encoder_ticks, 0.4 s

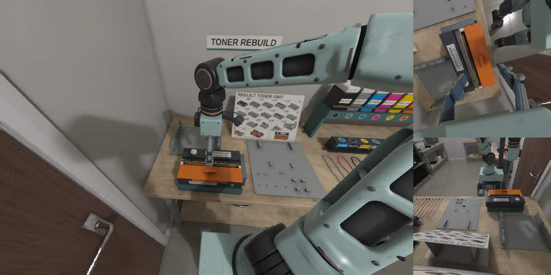R joints 60 27 105 119 -27 71 -34, 338 155 1154, -1 0 -100, -100 0 1, 90. Torso joints 421. Base. Camera 1 142 1560, 71 6 -70, 8 -100 0
2735,2355,3240,3399,1740,2855,1656,90,421,0,0,2048

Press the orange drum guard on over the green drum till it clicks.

done
